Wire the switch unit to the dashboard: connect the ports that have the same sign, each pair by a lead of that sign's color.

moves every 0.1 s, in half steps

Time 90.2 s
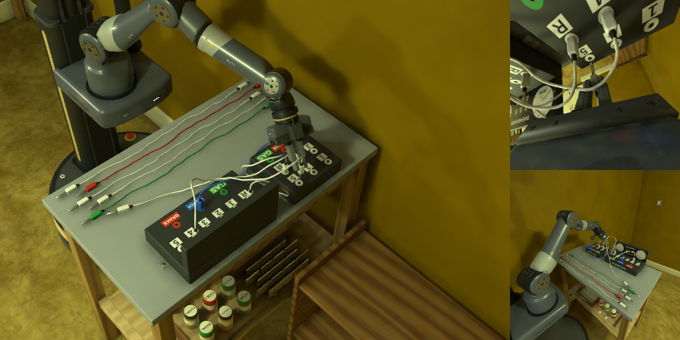C549 R533807523529579446588500548013e449731597

hold
hold
hold
hold
R497502500
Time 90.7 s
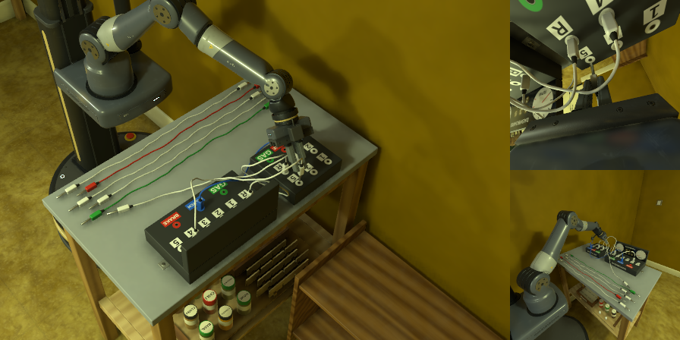C549 R533808523529579446588500548013e449732597

R497506500
R497508500
R497508500
R497512500
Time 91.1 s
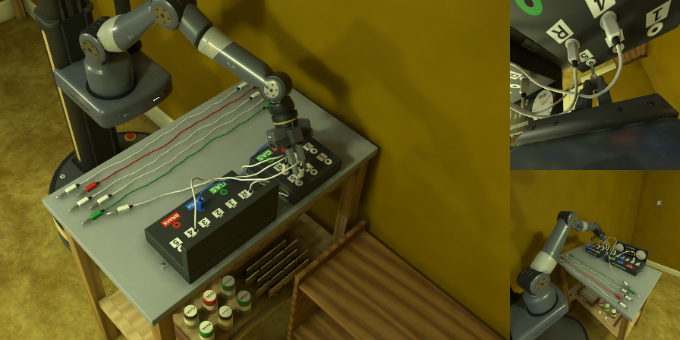C549 R533810523529579446588500548013e449732597

R497514500
R497508500
hold
hold
R499508501
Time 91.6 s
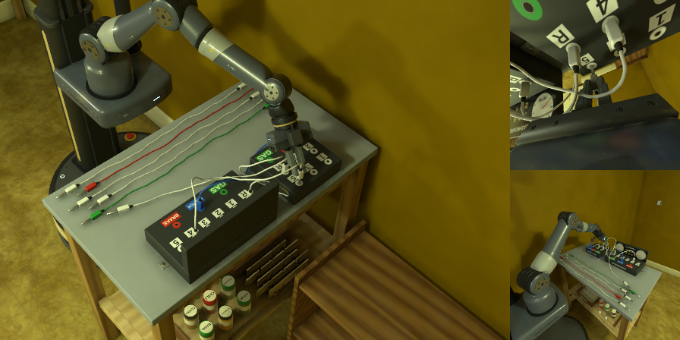C549 R533812523529579446588500548013e450733596

R499518501
R497522500
R497524500
R497528500
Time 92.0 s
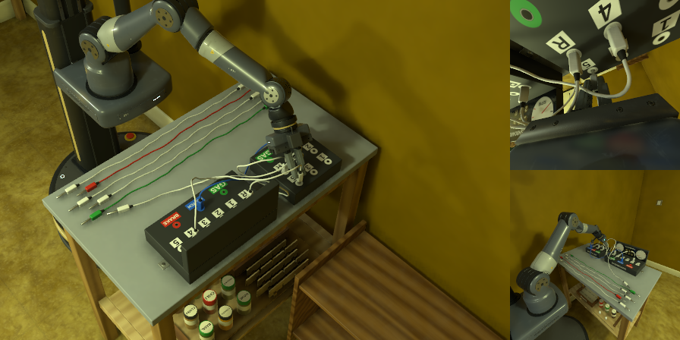C549 R533815523529579446588500548013e450734596

R499534499
R499538499
R497538500
R497534500
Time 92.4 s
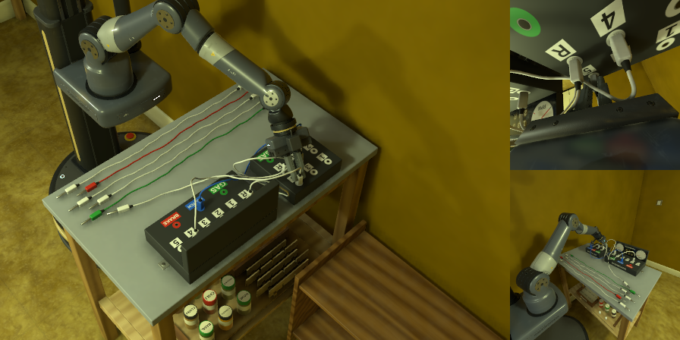C549 R533817523530578445588500548013e451735596

R497532500
R499518499
R499502499
R499498499
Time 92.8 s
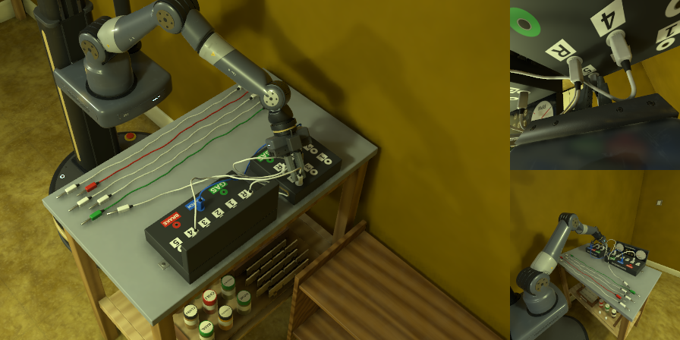C549 R533817523529579445588500548013e451735596

R497494500
hold
hold
hold
R497498500500500500500
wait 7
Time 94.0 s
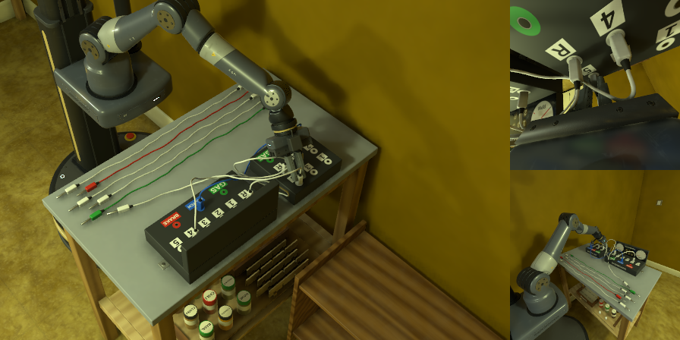C549 R533817523529579446588501548013e451735596

R497498500500500500510
hold
hold
hold
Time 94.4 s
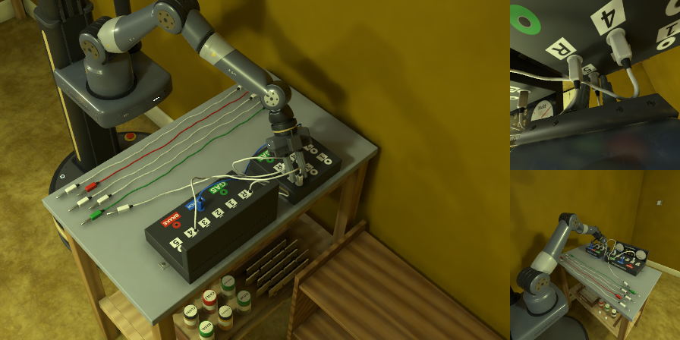C549 R533817522529579446588501548023e451735596

R496494504
R488470519
R476446533501500499504
R460434540501498501500
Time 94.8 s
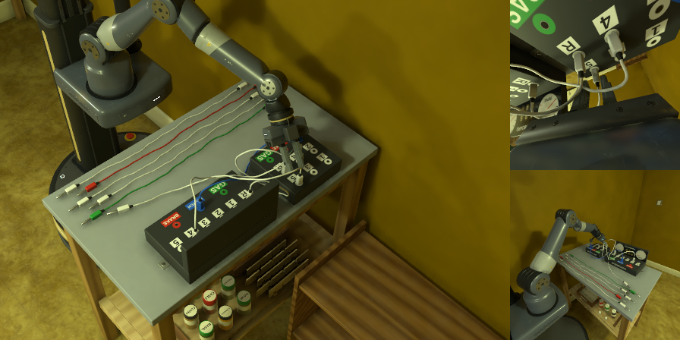C549 R530810527529579446588500548023e448730598

R449438536501494507500
R440448526505490514500
R430462516509486522500
R421474503512478530500
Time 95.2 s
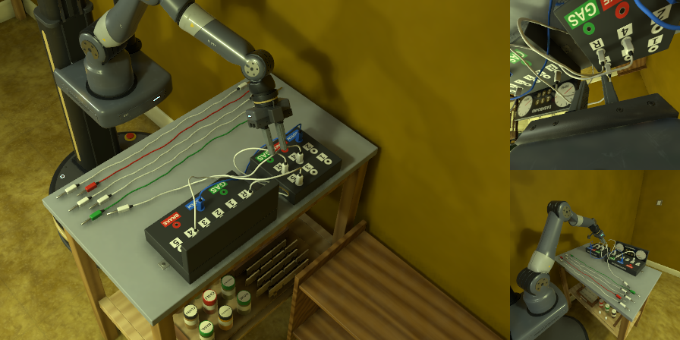C549 R518801532525583451584507554027e438719603

R412482494513472537500
R404492485514470542500
R400498481515468546500
R399500479515468546500
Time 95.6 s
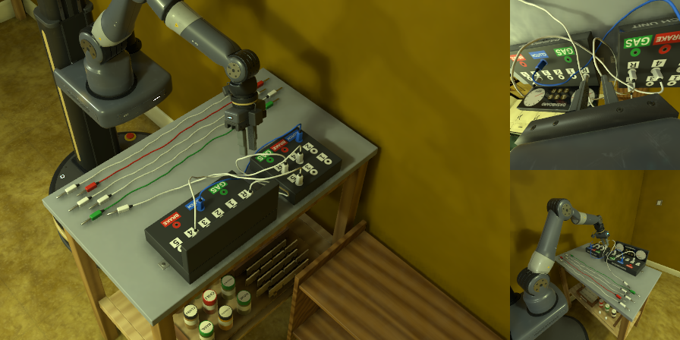C549 R496798529505594465562525575027e432716601

R399502479515468546500
R396500476514468547500
R396500476514468547500
R396502476514466547500
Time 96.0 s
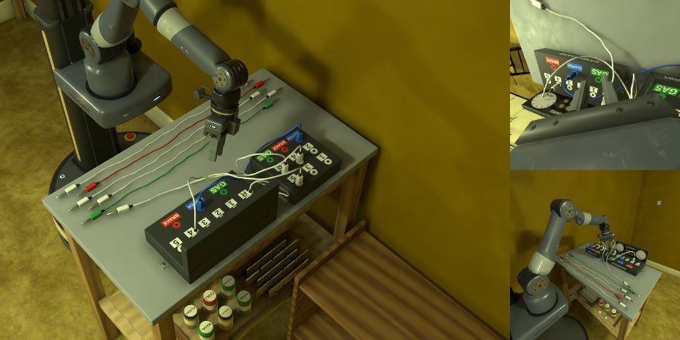C549 R474799524479594474532532589027e429716596

R398502478515466546500
R398502478515468546500
R398500478514468547500
R399502479514468547500
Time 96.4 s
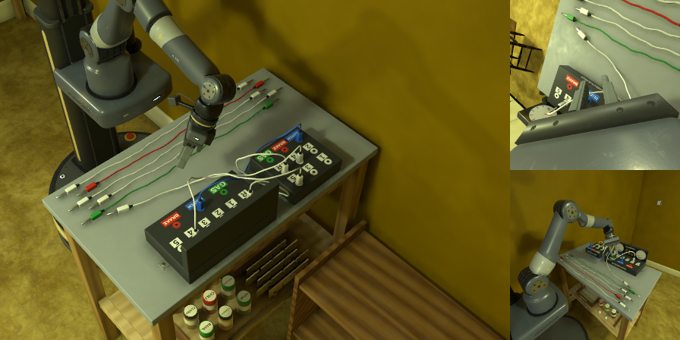C549 R452799519454586476498526597027e427717593

R402504479515468546500
R405512479514468544500
R414520481513472540500
R424534483511474536500
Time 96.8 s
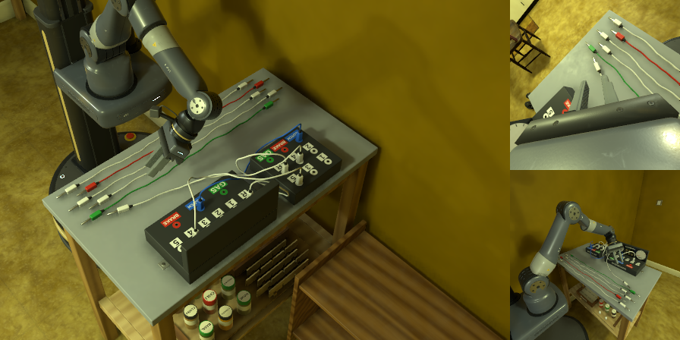C549 R433803515435571473471510595027e425719590

R440548485509478530500
R451562488506484524500
R464568490504490516500
R478556494503494509500
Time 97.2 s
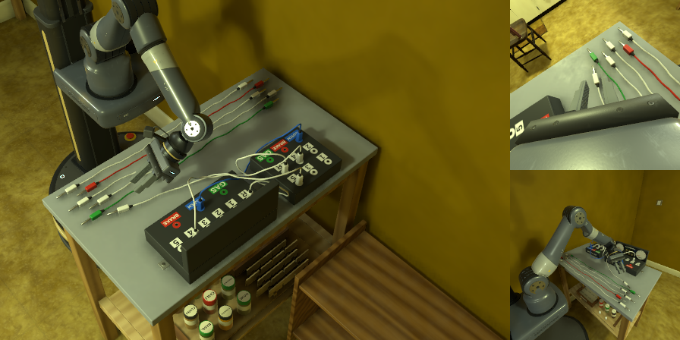C549 R423816512428562468460500591027e427724584

R489534497
R496516501
hold
hold
hold
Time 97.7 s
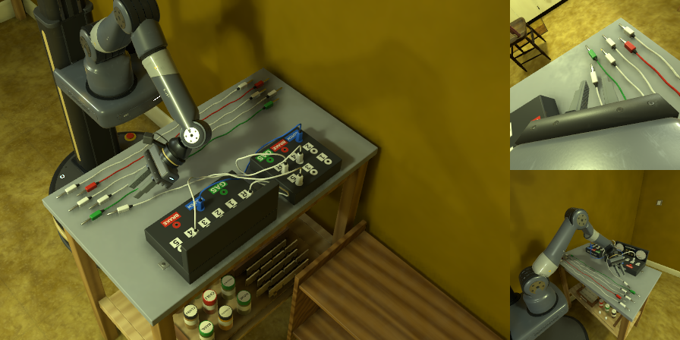C549 R423819512428561468459500591027e428726581

hold
R486512491500496500500
R474528483500494500500
R470534482500494500500
R475534485499494499500
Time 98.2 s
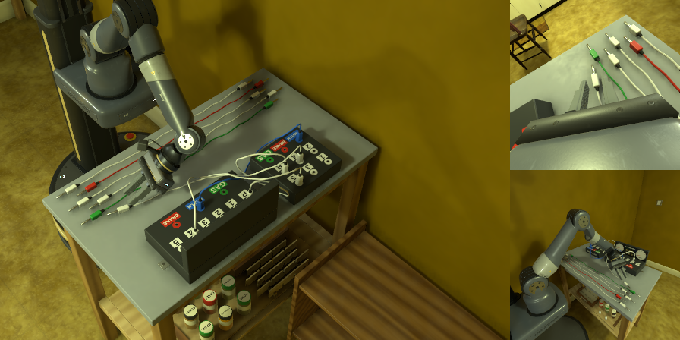C549 R419824509429561466456499590027e427728579

R479532486
R485526492500498500500
R489520494
R492514497
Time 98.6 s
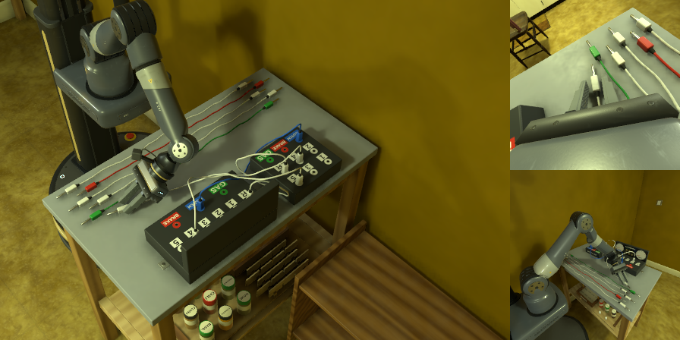C549 R415831507430561464454500589027e427731575

R494506500
hold
hold
R499500501500500500473
hold
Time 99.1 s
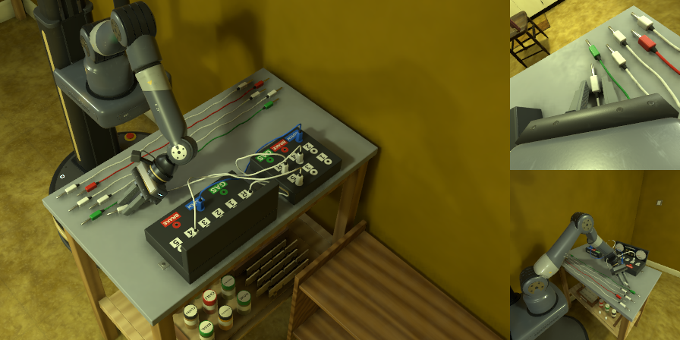C549 R415831507430561464454500589025e427731575

hold
hold
hold
hold
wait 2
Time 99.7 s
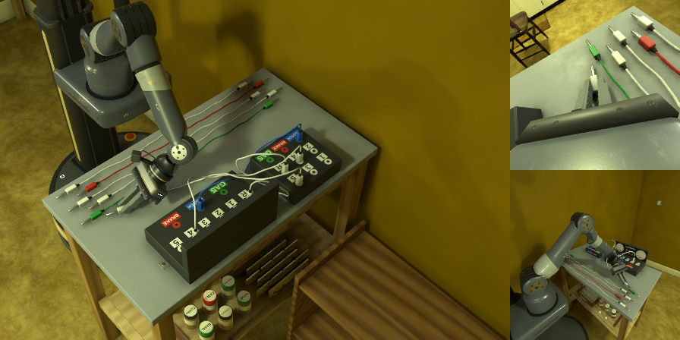C549 R415831507430561464454500589013e427731575

R503466503500502497500
R510432505500504492500
R515412508498510477500
R517410506499518463500
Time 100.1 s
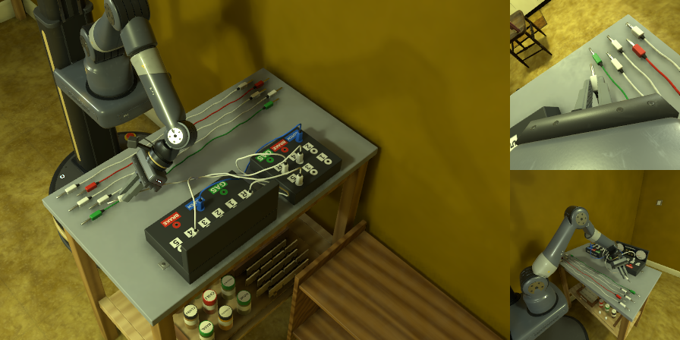C549 R417817508435569467460505591013e423724581

R517414501499522455500
R520428495499522455500
R526434487499522455500
R530440480497522456500
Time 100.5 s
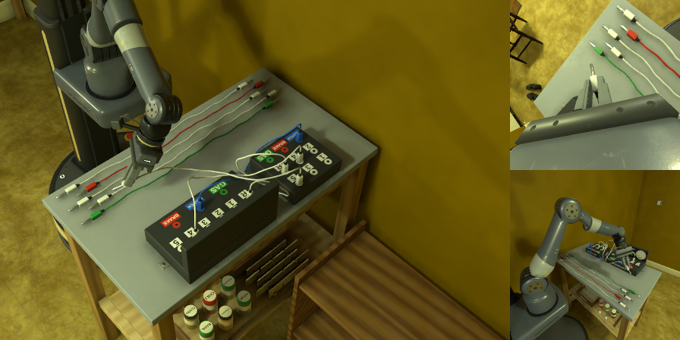C549 R422802506458587476479517596013e413714588

R534450474497520459500
R536458472499520460500
R540468463499520457500
R546474455499522455500
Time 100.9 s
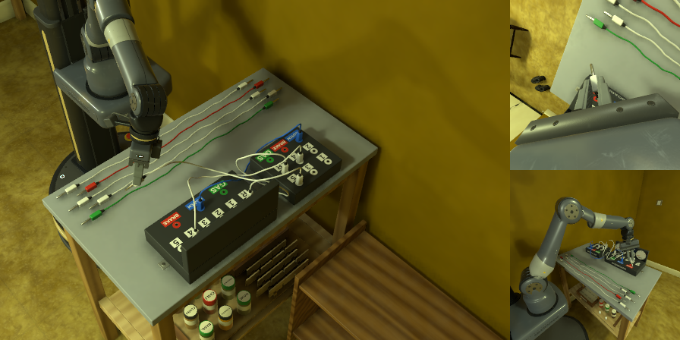C549 R431793499483596479501521598013e410714587

R546482452499522455500
R547488451496522455500
R549494447497522453500
R552498441498524450500
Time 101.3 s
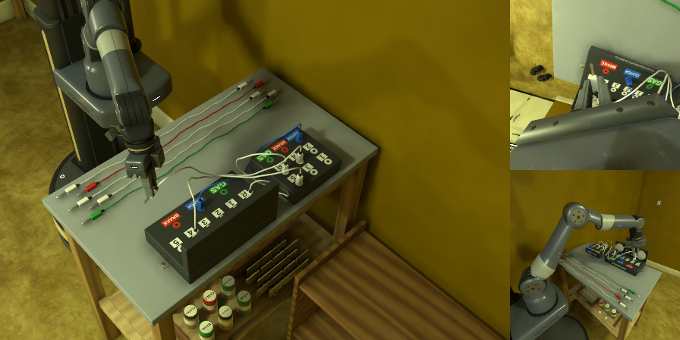C549 R442791487513597479525518595013e408719580

R553502440496524449500
R552502441498524450500
R547508445497522453500
R541520453497520459500
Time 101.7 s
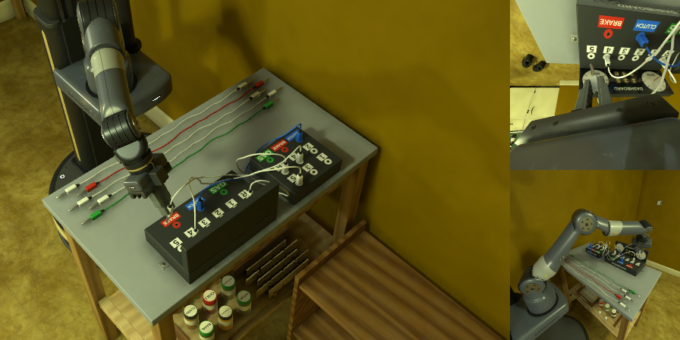C549 R453793474542586472545507589013e406725572

R532534464497516467500
R522544474498512477500
R513550485499506487500
R506550495500502494500
